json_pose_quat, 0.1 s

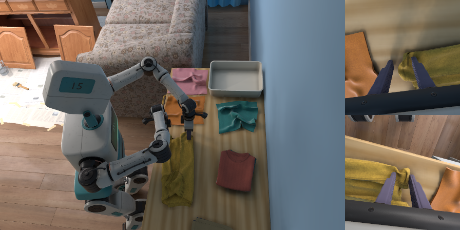R 369 122 18, 7 -2 -100, 14 99 0, 33. L 493 127 17, -7 1 -100, -15 -99 1, 46. Base. Camera 456 -845 1493, -2 61 -79, 99 -11 -11
{"right": {"position": [0.369, 0.122, 0.018], "rotation": [0.036, 0.071, 0.997, -0.005], "gripper": 0.033}, "left": {"position": [0.493, 0.127, 0.017], "rotation": [0.000, 0.996, -0.076, -0.035], "gripper": 0.046}, "base": [0.000, 0.000, 0.000]}

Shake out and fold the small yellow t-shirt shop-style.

{"right": {"position": [0.369, 0.122, 0.016], "rotation": [0.039, 0.071, 0.997, -0.002], "gripper": 0.024}, "left": {"position": [0.493, 0.127, 0.014], "rotation": [-0.002, 0.996, -0.076, -0.036], "gripper": 0.037}}
